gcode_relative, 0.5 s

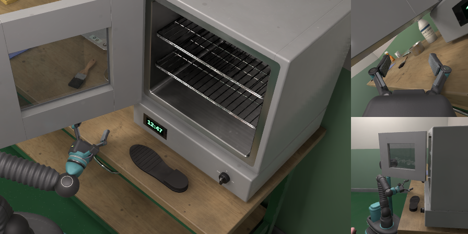R 387 122 894, 42 87 26, 78 -20 -60, 90. Camera 405 -1101 2202, 14 68 -72, 99 -14 6

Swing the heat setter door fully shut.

G91 G1 X-35.1 Y45.2 Z9.4 A6.1 B16.7 C9.1 S89.7
